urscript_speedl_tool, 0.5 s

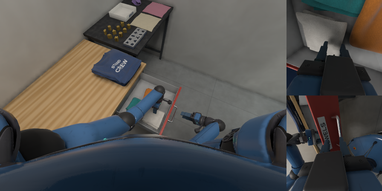R 304 812 248, -70 55 46, 49 83 -26, 34. L 105 863 308, -2 97 -26, 45 24 86, 42. Base. Head 0 63. Camera 1567, 0 89 45, 100 0 0

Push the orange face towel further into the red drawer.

speedl(in_tool([0.000, 0.000, 0.000, 0.00, 0.00, 0.00]), a=5) # right
rq_move(163) # right
speedl(in_tool([0.018, 0.006, -0.096, -0.31, 0.08, 0.01]), a=5) # left
rq_move(140) # left
set_base([0.000, 0.000, 0.000])
set_head([0.00, 0.00])
